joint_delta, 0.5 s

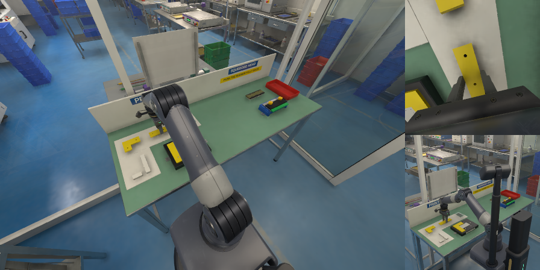R joints -2 63 51 0 67 -88, 665 23 30, -1 0 -100, 100 0 -1, 38. Torso joints 474. Base. Camera 8 114 692, 56 -33 -76, -51 -86 0

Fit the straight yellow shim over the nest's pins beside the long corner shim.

R502464518500517498491 B500500500
